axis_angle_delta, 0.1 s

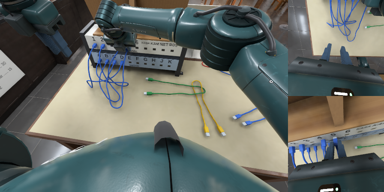R 591 156 161, 60 -2 -80, -2 -100 1, 13. L 388 291 263, 17 -3 -98, -19 -98 0, 30. Base. Head 8 52. Camera 103 10 463, 61 9 -79, 14 -99 0

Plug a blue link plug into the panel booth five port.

right position: 0.6 0.0 0.0; gripper: 0.0
left position: 0.0 0.0 0.0
base: 0.0 0.0 0.0
